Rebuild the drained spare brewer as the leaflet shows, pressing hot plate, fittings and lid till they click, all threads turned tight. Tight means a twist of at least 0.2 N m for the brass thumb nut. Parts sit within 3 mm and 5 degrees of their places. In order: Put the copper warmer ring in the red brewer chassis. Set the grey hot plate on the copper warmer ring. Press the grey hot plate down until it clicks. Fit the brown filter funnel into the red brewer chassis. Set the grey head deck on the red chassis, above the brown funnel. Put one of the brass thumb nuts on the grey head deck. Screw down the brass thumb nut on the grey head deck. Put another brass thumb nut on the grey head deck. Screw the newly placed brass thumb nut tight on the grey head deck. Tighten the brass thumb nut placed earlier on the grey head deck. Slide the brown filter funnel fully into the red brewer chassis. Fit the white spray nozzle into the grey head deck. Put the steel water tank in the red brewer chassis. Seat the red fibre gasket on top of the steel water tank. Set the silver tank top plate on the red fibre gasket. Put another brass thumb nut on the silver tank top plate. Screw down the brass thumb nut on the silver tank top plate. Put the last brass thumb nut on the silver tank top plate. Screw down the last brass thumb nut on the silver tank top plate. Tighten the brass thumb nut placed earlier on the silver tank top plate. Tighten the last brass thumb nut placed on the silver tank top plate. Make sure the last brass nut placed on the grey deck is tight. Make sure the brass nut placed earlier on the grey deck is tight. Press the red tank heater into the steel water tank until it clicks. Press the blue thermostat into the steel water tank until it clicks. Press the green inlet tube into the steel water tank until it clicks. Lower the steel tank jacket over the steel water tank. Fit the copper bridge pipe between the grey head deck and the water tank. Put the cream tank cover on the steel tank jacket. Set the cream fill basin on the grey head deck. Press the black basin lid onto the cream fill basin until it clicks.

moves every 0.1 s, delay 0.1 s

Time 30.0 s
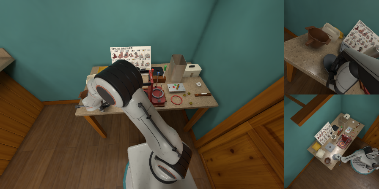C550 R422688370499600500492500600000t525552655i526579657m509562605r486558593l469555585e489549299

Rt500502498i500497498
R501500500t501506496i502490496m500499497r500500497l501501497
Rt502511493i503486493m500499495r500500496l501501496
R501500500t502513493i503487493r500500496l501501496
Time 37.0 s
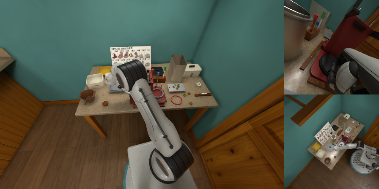C550 R487687401512599505599488498000t524555654i526576656m509564589r485560579l469559572e494565326

Rt502507497i501493496
Rt499500500i500499500
Rt500499500i500501500
Rt500498500i500502500
Rt501498500i500502500
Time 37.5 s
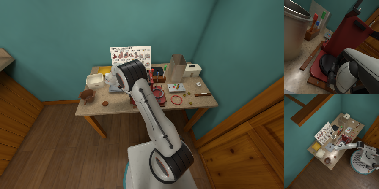C550 R488687401512599505599488498000t524553654i526578657m509564589r485560579l469559572e494565326

Rt501497500i500503500
Rt500493500i499507500m500499506r500500504l501498503
Rt500495500i499507500m500499508r500498505l501496505
Rt500498500m500500508r501496506l501498507
Rm499500508r500498507l500499505
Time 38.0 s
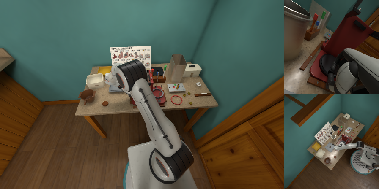C550 R488687401512599505599488498006t524547654i525585657m509563595r486559583l469557575e494565326

R501498500m499500503r500499506l501500503
R501495500m500500503r500501505l501500502
R501491499m500500503r500500503l501500502
R500488499r500500503l500500503
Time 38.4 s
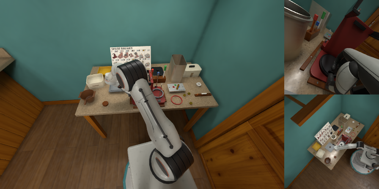C550 R488687401512599505599488498007t524547654i525587657m509563601r486557591l470556581e494565326

R495485499500501499500m500500502
R487483500500502497500m500499502l500500502
R479483500499503495500
R475483500499504494500
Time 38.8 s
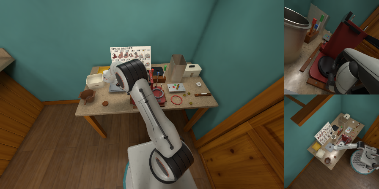C550 R485681401513599505599487496006t524547654i525587657m509562604r486557594l469556584e494564325

R476485500499504495500
R482489499499503496500
R490494499
R496497500500501499500
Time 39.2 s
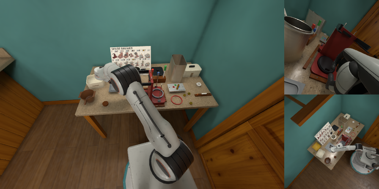C550 R476674401521598503597479491006t524547654i525587657m509561605r486557594l469556585e488571326

hold
hold
hold
Rt505502502i499504502m500500502
Rt534518502i497529511m499501520r500499507l501499502
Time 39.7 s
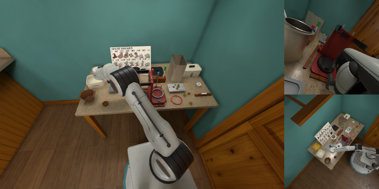C550 R474674401522597502597478490006t524547654i525587657m509561605r486557594l469556585e487573327

Rt558542491i500574507m496542565r497513549l499501523
Rt558562472i508591490m494616561r490573576l490532557
Rt528570457i510571475m499641515r489635539l475592549
Rt493560458i512533480m502598476r493620495l472610507
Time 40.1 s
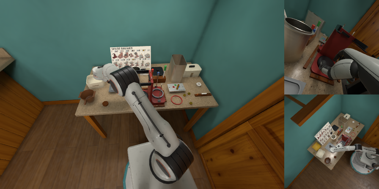C550 R475674401522597503597478490029t586588646i525663665m504613676r482577652l469560617e487573327

Rt484534476i507513489r500561474l481576477
R501499499t490510494i502500501m501506495l495522486
Rt498489509i492469524m499472517r501491507l499503497
Rt493469518i487423538m499404522r503435524l503476516
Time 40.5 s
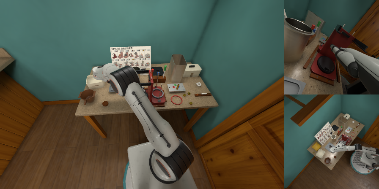C550 R474674401522597503597478490037t582646606i537697645m506710653r476697647l440669626e487573327

Rt478451516i490391526m501366474r507377494l517417514
Rt460441501i496415507m503397437r509385440l526393471
Rt460449491i501455496m502458442r507439432l520425442
Rt476471491i501488497r502487462l513477454
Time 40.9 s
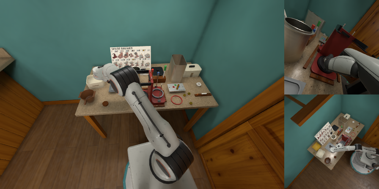C550 R474674401522597502597478490000t557595624i523586681m507569635r484569638l456577636e487573327

Rt491490496i500498499r500498490
Rt498498498i501494498m501500494r500500492l501500493
R506499500500500501500t498498498r500501494l500501495
R514500500500500502500t498498498
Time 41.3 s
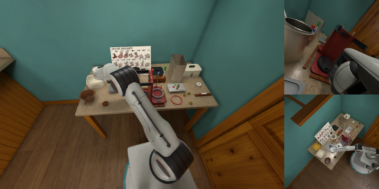C550 R475674401522597502597478490000t534564616i524571678m508562609r486556598l469554588e487573327

R524501501500501503500t498500498m500500499
R533503501500501504500t498501499
R536505502500501503500i499502501
R533507501
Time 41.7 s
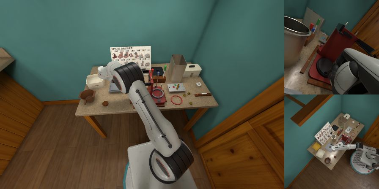C550 R484675402518598502598482490000t531562614i525566676m509562606r486557594l469555585e492567327

R527509501
R521510501500500500500
R515510501
R510508500
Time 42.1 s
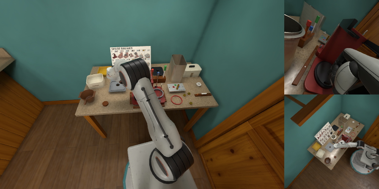C550 R495679403517599502598483489000t530563614i524568677m509562606r486557594l469555585e497564328

R504504499
hold
hold
hold
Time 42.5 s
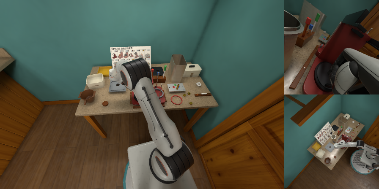C550 R497681403517599502598483489000t530563614i524568677m509562606r486557594l469555585e498565328

R501501500
R501504500
R501506499
R501506499
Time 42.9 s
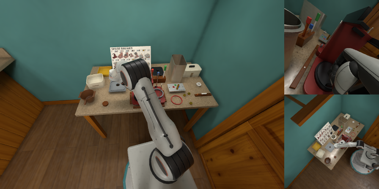C550 R498683403517598502598483489000t530563614i524568677m509562606r486557594l469555585e498566329

R501508499i500499500
R501509499
R501510499
R501511499
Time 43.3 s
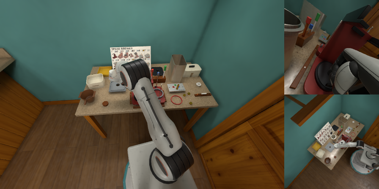C550 R497683404518598503598483489000t530563614i525567677m509562606r486557594l469555585e497566330

Ri500501500
R501511499
Ri500502501
Ri500501501
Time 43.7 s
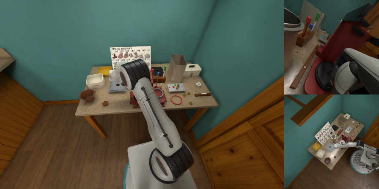C550 R497683404518598503598483489000t530562614i525567676m509562606r486557594l469555585e497566330

Ri499503501
Ri500501500
hold
R501507499i500499500
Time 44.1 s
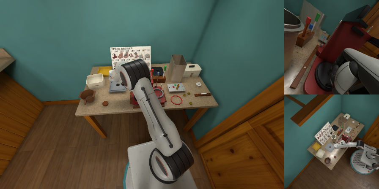C550 R497683404518598503598483489000t530563614i524569677m509562606r486557594l469555585e497566330

R499499499i500499500
R493491499
R485483498
R478481497
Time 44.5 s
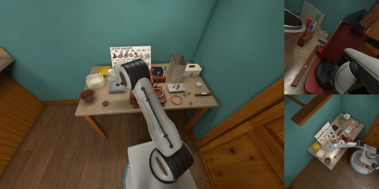C550 R495681403517598502598483489000t530563614i524568677m509562606r486557594l469555585e497566328

R474487497
R476493498
R483496498
R491499498
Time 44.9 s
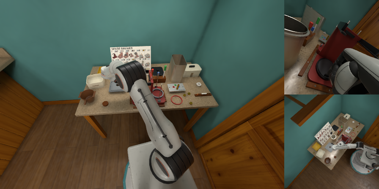C550 R485676402518598502598483489000t530563614i524568677m509562606r486557594l469555585e493567327

R497500499
hold
hold
Ri500501500
Rt499500511i499512503m499500505
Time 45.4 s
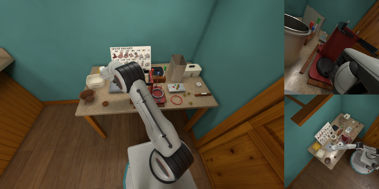C550 R483676402517598502598483489000t530563614i524568677m509562606r486557594l469555585e492568327

Rt497490539i497537507m498503529
Rt494458559i504564504m498532558
Rt493426545i505558499m500576560l501500500
Rt495436519i507536496m502571536
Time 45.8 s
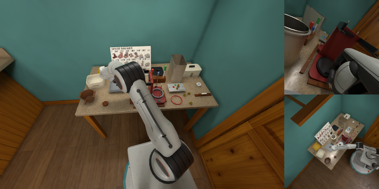C550 R483676402517598502598483489016t527549657i523605683m507569642r486557594l469555585e492568327

Rt498468500i504521495m502547510
Rt499490498i505516496m501520500
hold
hold
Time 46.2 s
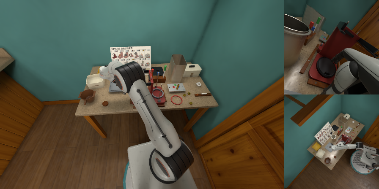C550 R483676402517599502598483489135t521487676i531642679m509645679r486557594l469555585e492568327

hold
R499498499500498500500t500511501i500494500m500494500
R496498498500495500500t500516501i500488500m500488500
R492497497500491501500t500515501i500488500m500488500
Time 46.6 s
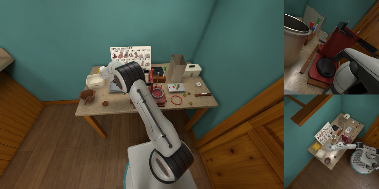C550 R483676402517598502598483490136t521485675i533647678m509648678r486557594l469555585e492567327

R489497495500488501500t500513500i501489500m500488500
R485496495499485501500t500514500i501487500m500488500
R483495494499483501500t500513500i500488500m500488500
R482495494499482501500t500512500i500488500m500488500
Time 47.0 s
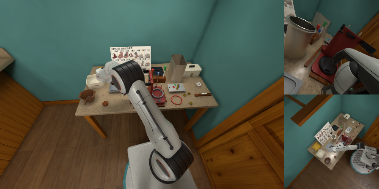C550 R477675401516599504598484508099t521508676i534627678m509630678r486557594l469555585e491563322

R482495494500482501500t500510500i500488500m500488500
R482495494500482501500t500509500i500488500m500488500
R483495494499481501500t500509500i500488500m500488500
R483495494499481501500t500509500i500488500m500488500
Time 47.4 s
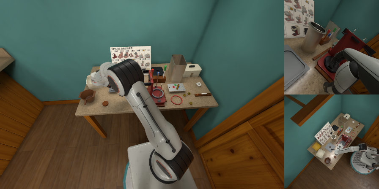C550 R470673399514599507594485531072t521521676i534613678m509616678r486557594l469555585e491558315

R483495494499482501500t500509500i500488500m500488500
R482495494499482501500t500509500i500495500m500489500
R482495495500482501500t500508500i500495500m500495500
R482495495500482502500t500503500m500496500
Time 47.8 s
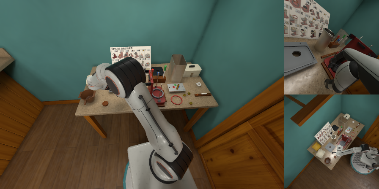C550 R460671396511599508579486560042t521534677i534597678m509598678r486557594l469555585e492553309

R483495494499481502500t500499500i500499500m500499500
R483495494499481501500t501505499i499497499m500496499r500500498l501501498
R482495494499482501500t500502500i500499500m500499500r500500499l501500500
R482495495499482502500t500505499i500497499m500498499l501500499
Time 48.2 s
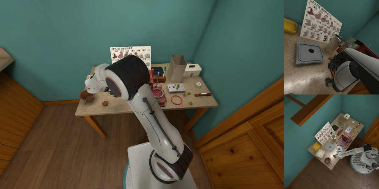C550 R452670394507599510559488580035t521538676i534594678m509594678r486557594l469555585e494548304

R483495495499482502500t500499500i500501500m500501500r500500501l500500501
R483495495499482502500
R482495495499482501500t500498501i500502501
R482495495499481501500m500501501
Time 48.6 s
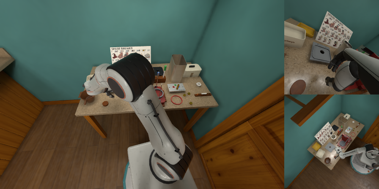C550 R443668392503599510535490593032t522540676i533593677m509593677r486557594l469555585e497545300

R482495494499481502500
R482495495499482502500
R483495495499482501500
R483495495500481501500
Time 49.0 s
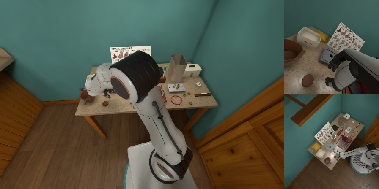C550 R435667390500600509508491599034t521539677i534594678m509594678r486557594l469556585e500543298

R482494495500481501500
R482495495499482501500
R482495496499482500500
R482494496499482500500
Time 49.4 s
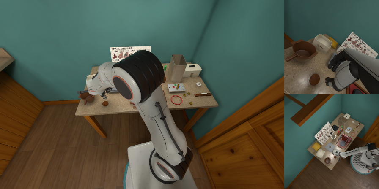C550 R426665387498600508479492598034t521539677i534594678m509594678r486557594l469556585e502542297

R482494496499482500500
R482495496499482500500
R483495496499482500500
R485495496499484501500
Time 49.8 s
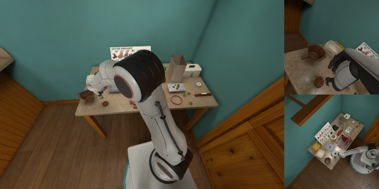C550 R418663385499600506453494588034t521539677i534594678m509594678r486557594l469556585e502542298

R487496497499487501500
R489497497499488501500
R488496497499488500500
R489496497499488500500
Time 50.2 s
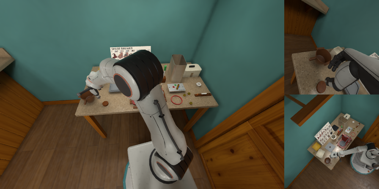C550 R411662384498600505435495576034t521539677i534594678m509594678r486557594l469556585e502543300

R488496496499488501500
R488497496499487501500
R486496496499486500500
R484496495499485500500
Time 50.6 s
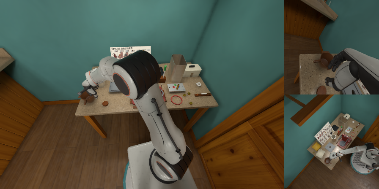C550 R406661383498600504422496562034t521539677i534594678m509594678r486557594l469556585e500544302

R482495495499484500500
R482495495498482500500
R481494495498481500500
R481495494498481501500
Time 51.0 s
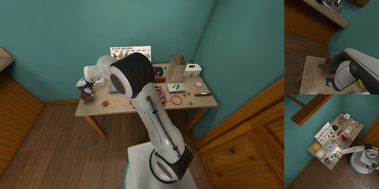C550 R398659381499600503409498541034t521539677i534594678m509594678r486557594l469556585e497548306

R481495494498482501500
R482496495498482500500
R482498495499483500500
R484502495499484500500
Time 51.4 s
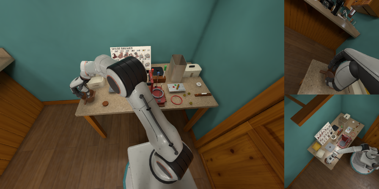C550 R390658378500600502401499514034t521539677i534594678m509594678r486557594l469556585e492554311

R488506496498488500500
R493509497498492500500
R497510498499496501500
R499508499500498501500
